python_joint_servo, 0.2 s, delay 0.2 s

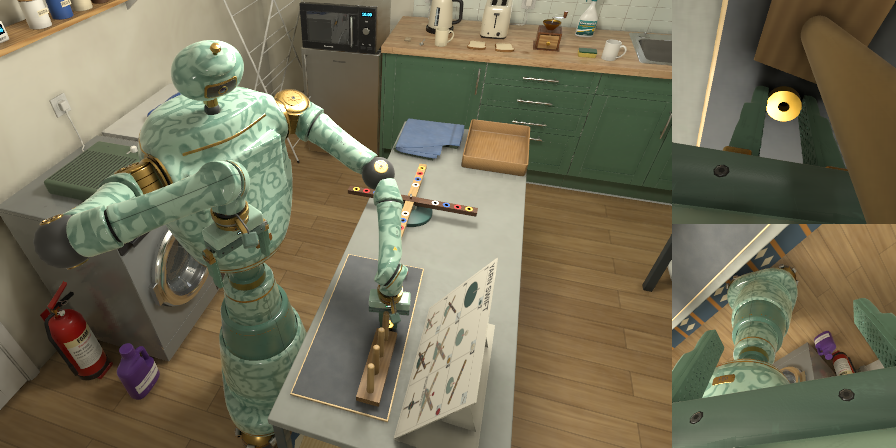R joints 119 48 -93 113 -109 123 -157, 371 -225 442, 0 0 -100, 0 -100 0, 110. L joints 70 16 -106 60 101 -71 13, 495 125 21, 0 2 -100, -82 -57 -1, 27. Torso joints 466. Base. Camera 994 -567 1127, -54 54 -65, 72 69 -3
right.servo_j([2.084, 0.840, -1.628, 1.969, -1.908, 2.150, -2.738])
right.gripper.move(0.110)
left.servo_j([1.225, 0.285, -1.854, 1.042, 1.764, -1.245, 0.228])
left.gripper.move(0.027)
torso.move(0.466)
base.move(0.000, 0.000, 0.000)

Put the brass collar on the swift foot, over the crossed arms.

right.servo_j([2.084, 0.839, -1.627, 1.970, -1.908, 2.150, -2.736])
left.servo_j([1.295, 0.413, -1.869, 1.247, 1.771, -1.287, 0.389])
left.gripper.move(0.000)
